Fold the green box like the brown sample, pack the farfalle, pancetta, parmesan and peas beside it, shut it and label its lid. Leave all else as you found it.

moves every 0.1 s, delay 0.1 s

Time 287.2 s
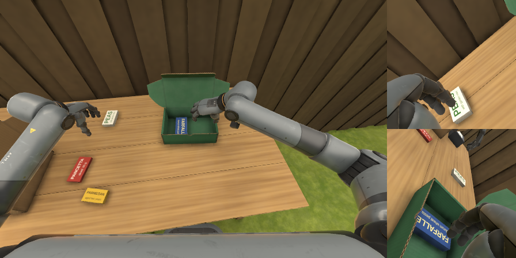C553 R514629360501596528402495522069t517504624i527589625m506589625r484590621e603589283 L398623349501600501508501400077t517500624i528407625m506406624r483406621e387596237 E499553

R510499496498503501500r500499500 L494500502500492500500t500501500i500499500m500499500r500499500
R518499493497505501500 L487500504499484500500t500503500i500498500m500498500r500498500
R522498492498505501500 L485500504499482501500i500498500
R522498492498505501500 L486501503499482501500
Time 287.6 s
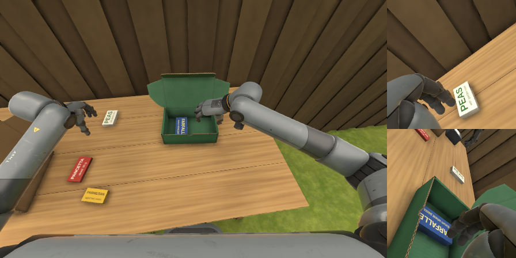C553 R521628357501597526404494528069t517504624i527589625m506589625r484589621e607587279 L392623350500600500529500404082t517503623i528405625m506405624r483404621e388598239 E499553

R522498491497505501500t500504500i500497500m500499500 L487501502499481500500
R522498492497506502500t500501500i500499500 L487501501500481500500
R521498492497506502500t500503500i500498500 L487501499500481501500
R521497491497505501500t500499500i500501500 L489502498500482501500
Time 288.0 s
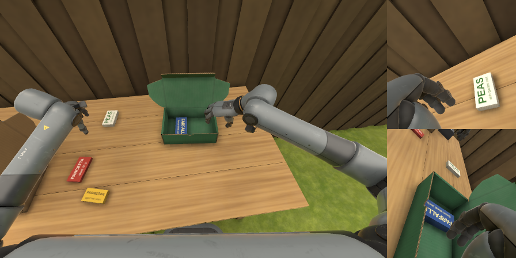C553 R531628353501598521407493536065t517506624i527587625m506589625r484589621e613585272 L387623350500600500555500417082t517503623i528405625m506404624r483404621e390600242 E499553

R522497491497505501500 L489502497500482501500
R522498491497505501500t500499500i500501500m500499500r500499500 L490502496500481500500
R522498492498506501500i500499500 L491502494500481500500
R521498492498506501500i500499500 L491503493500482501500
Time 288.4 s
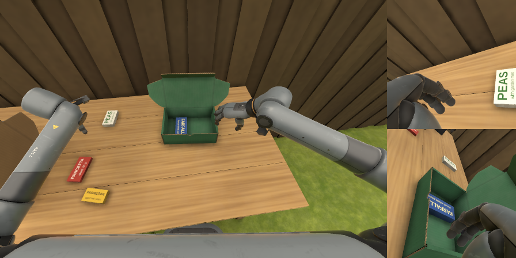C553 R539627350501598518410493543066t517506624i527588625m506588625r484588621e619580265 L383624349500600500574500433082t517503623i528405625m506404624r483404621e392603245 E499553

R522498492497505501500 L492503492500482501500
R522498492497505501500r500499500 L493502491499482500500
R522498492497506501500t500501500 L494503491499481500500
R522498491497506501500t500499500 L494503491500481501500
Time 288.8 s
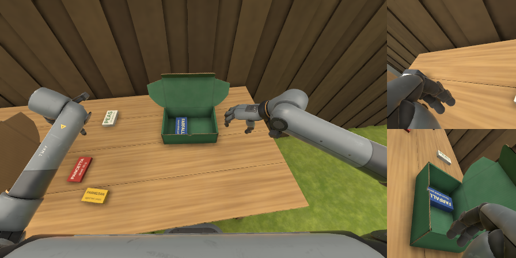C553 R548626346500599514414493551066t517506624i527588625m506588625r484588621e623575258 L380625345500600500590500456082t517503623i528405625m506404624r483404621e395605247 E499553

R522498491497505502500t500504500i500497500m500499500 L495503490500482501500e505503505
R522498492498505502500t500501500i500499500 L496503490500482500500e505503505
R522498492498506501500t500503500i500498500m500499500 L495503490500481500500e506504506
R522498492497506501500t500499500i500501500 L496504488500482500500
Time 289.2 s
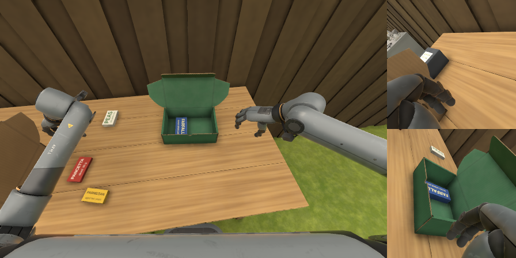C553 R558625342499599511419493558063t517508624i527586625m506587625r484587621e627567250 L377627341500600500599500483082t517503623i528405625m506404624r483404621e398607249 E499553

R522498492497505501500e505477488 L496507478499488500500
R522498491497505501500t500499500r500499500e504474489 L496510467499494500500
R522497490497505501500 L500513456500497500500
R522497490497506501500 L504516453
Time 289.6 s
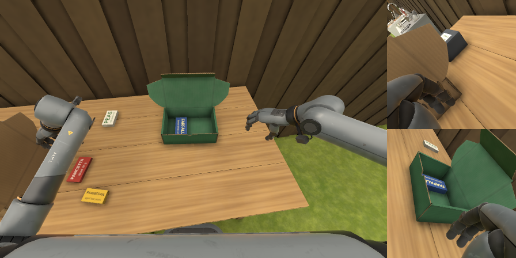C553 R567624338497600507424494564063t517507624i527587625m506587625r484587621e629556245 L376631327500600500600500495082t517503623i528405625m506404624r483404621e400610239 E499553

R522498491497506501500 L505525460
R521499493498505501500 L504530472
R513499496499503501500 L502521486e503499481
hold
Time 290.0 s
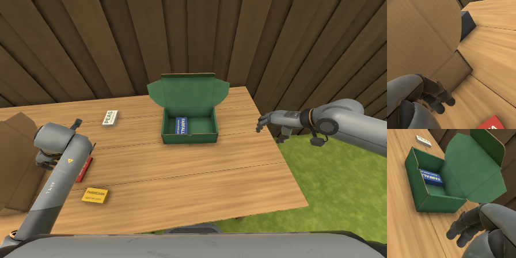C553 R575623335496600504428494570063t517507624i527587625m506587625r484587621e629547241 L378641315500600500600500496082t517503623i528405625m506404624r483404621e403611224 E499553

hold
hold
L503514501
L504527501
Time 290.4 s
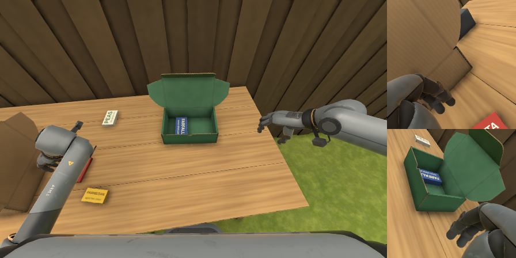C553 R575623335496600504428494570063t517507624i527587625m506587625r484587621e629547241 L379645315500600500600500495082t517503623i528405625m506404624r483404621e403611224 E499553

L503529501
L502523501
L501520500500501500500
L500519499
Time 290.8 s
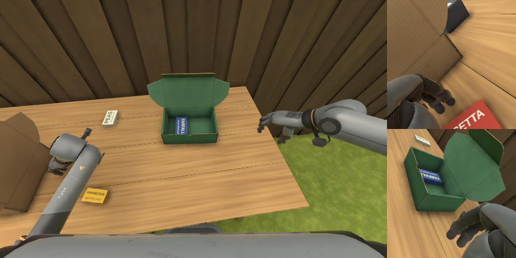C553 R575623335496600504428494570063t517507624i527587625m506587625r484587621e629547241 L379655315500600500600500495082t517503623i528405625m506404624r483404621e405613223 E499553

L500512499
hold
hold
Lt500497500i500502500m500502500r500502500
L500499500t500496501r501506500
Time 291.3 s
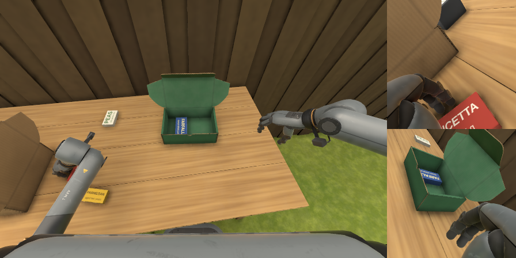C553 R575623335496600504428494570063t517507624i527587625m506587625r484587621e629547241 L379657315500600500600500495081t517502624i528405625m506404624r483405621e406613223 E499553

Lt500492501i500505501m500503501r501506500
Lt500489501i500507501m500504501r500505500
hold
Lt500502499i500502499m500504500r500504500
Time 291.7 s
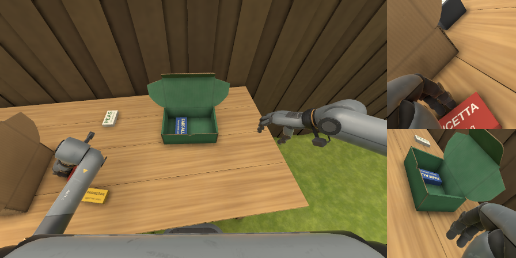C553 R575623335496600504428494570063t517507624i527587625m506587625r484587621e629547241 L379657315500600500600500495064t517491625i527412626m506409625r484411621e406613223 E499553

Lt500502499i500501499m500505500
Lt500501499i500502499
Lt500499500i500501500m500501500
Lt500494500i500504500m500502499
Lt500489500i500506500m500504499
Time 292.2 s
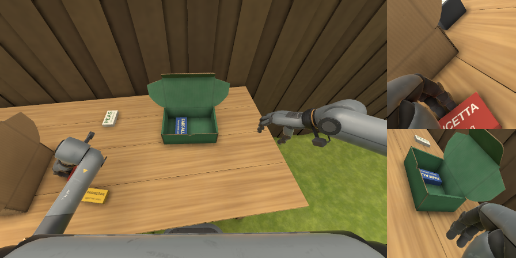C553 R575623335496600504428494570063t517507624i527587625m506587625r484587621e629547241 L379657315500600500600500495064t517493624i527414625m506412625r484414621e406613223 E499553

Lt500493500i500504500m500503500r500505500
Lt500492499i500506500m500504500r501508500
Lt501493499i500506500m500503500
Lt501491499i499508500m500504500r500501500
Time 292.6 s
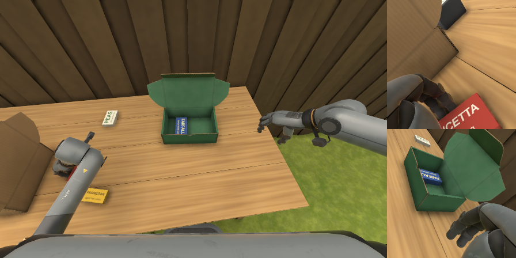C553 R575623335496600504428494570063t517507624i527587625m506587625r484587621e629547241 L379657315500600500600500495053t517487624i527418625m506417624r484418621e406613223 E499553

Lt501490499m500504500r500501500
hold
Lr500501500
Lt500490499
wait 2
L499486500e495497501
L499472503e492496505
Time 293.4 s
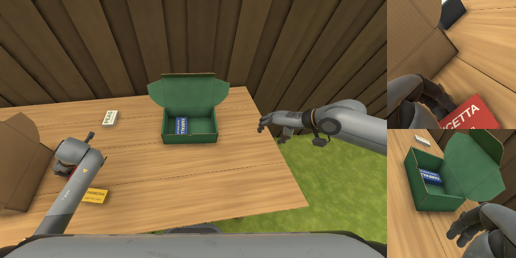C553 R575623335496600504428494570063t517507624i527587625m506587625r484587621e629547241 L379655315500600500600500495052t517487624i527419625m506418625r484418621e405612223 E499553

R500500500 L498465512e492497516
L498465523e492499528
L496465534e492498539
L496467539e493496546
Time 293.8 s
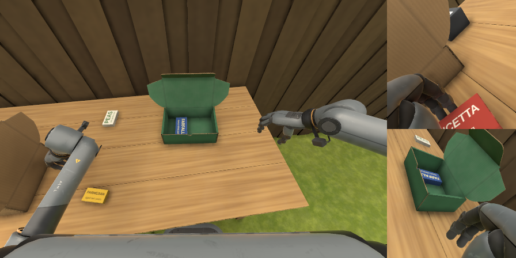C553 R575623335496600504428494570063t517507624i527587625m506587625r484587621e629547241 L378640324500600500600500495052t517487624i527419625m506418625r484418621e402611234 E499553

L502470539e496494546
L511474536500501500500e499494541
L521479530500506501500
L530485525500512500500
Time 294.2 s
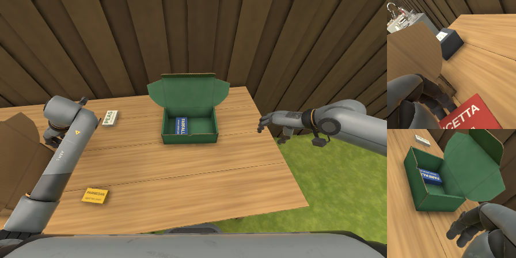C553 R575624335496600504428494570063t517507624i527587625m506587625r484587621e629547241 L381630338500600500600500493052t517487624i527419625m506418625r484418621e401609251 E499553

L539491521501516500500
L546494518501517500500
L550496516500517500500e506502512
L551497515500517499500e507501514
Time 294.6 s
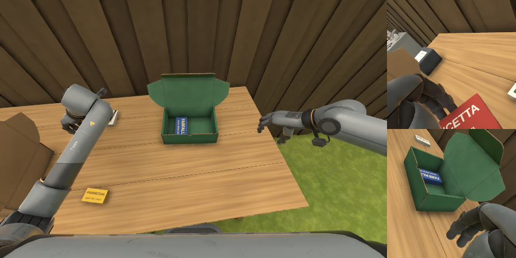C553 R575623335496600504428494570063t517507624i527587625m506587625r484587621e629547241 L399626347499600500596501470052t517487624i527419625m506418625r484418621e403610257 E499553

L552498515500517499500e509501514
L552498515500516499500e511501516
L552498514500516499500e512501517
L552498513501517499500e512501517
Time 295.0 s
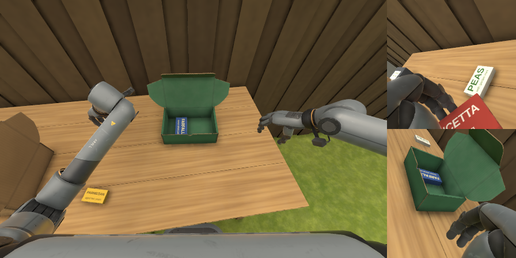C553 R575623335496600504428494570063t517507624i527587625m506587625r484587621e629547241 L421625353500600500585500448052t517487624i527419625m506418625r484418621e408610264 E499553

L552498513501517500500e513500517
L551499512500517500500e515499518
L552499512500517499500e516499518
L552500511500517499500e516498518
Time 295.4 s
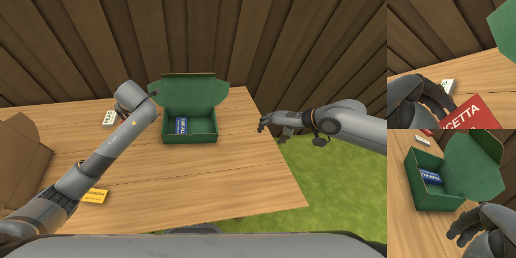C553 R575623335496600504428494570063t517507624i527587625m506587625r484587621e629547241 L443625359499600500569500428052t517487624i527419625m506418625r484418621e414610272 E499553

L553500510500517499500e517497518
L553501510500517499500e518497518
L553501509500517499500e519497517
L554501508500518499500e520496517
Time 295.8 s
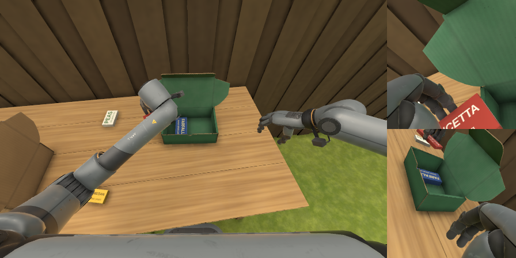C553 R575623335496600504428494570063t517507624i527587625m506587625r484587621e629547241 L467625363500600500549500413052t517487624i527419625m506418625r484418621e422608280 E499553

L554502508500518499500e520495516
L553502508501517500500e521494516
L552502508501517500500e522493516
L552503507500517499500e523492515
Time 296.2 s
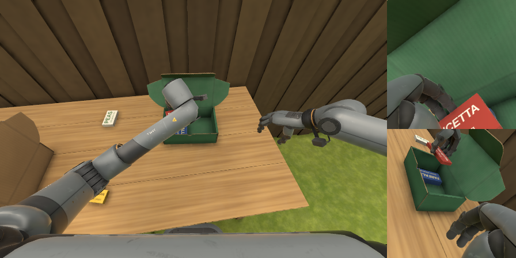C553 R575623335496600504428494570063t517507624i527587625m506587625r484587621e629547241 L490626367499600500524500403052t517487624i527419625m506418625r484418621e432605287 E499553

L546508506500515499500
L537513505500512499500
L521510503500507499500
hold
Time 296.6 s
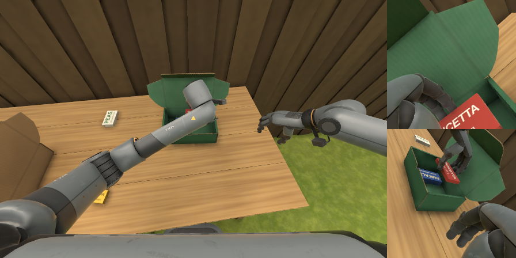C553 R575624335496600504428494570063t517507624i527587625m506587625r484587621e628547241 L509630370499600500503500400052t517487624i527419625m506418625r484418621e439603291 E499553

Lt502490499
L498500500
L499503500
L499516500
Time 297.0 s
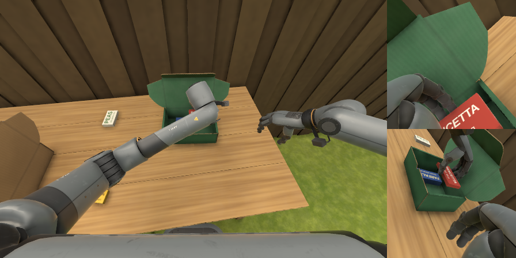C553 R575623335496600504428494570063t517507624i527587625m506587625r484587621e629547241 L509630370500600500503500400052t518487624i527419625m506418625r484418621e439604291 E499553

L499530499
L500537499
L500538499
L499534499e499505495
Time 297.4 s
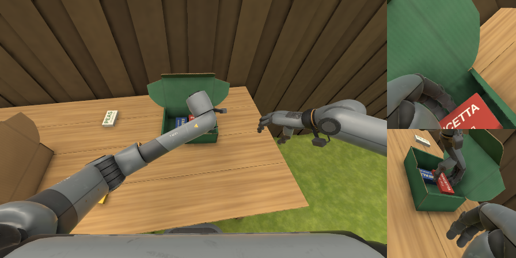C553 R575623335496600504428494570063t517507624i527587625m506587625r484587621e629547241 L509645370500600500503500400052t518487624i527419625m506418625r484418621e440607287 E499553

L499529499
L499523500
L500518499t500490499i500507499
L501510499
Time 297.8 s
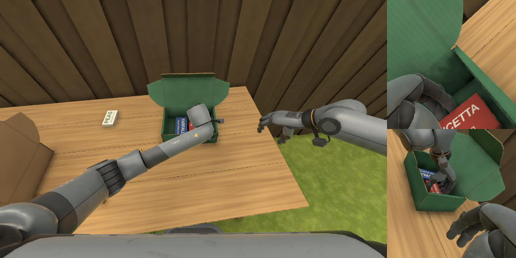C553 R575623335496600504428494570063t517507624i527587625m506587625r484587621e629547241 L509655370500600500503500400052t518487624i527419625m506418625r484418621e440608286 E499553

hold
L500502500
hold
hold
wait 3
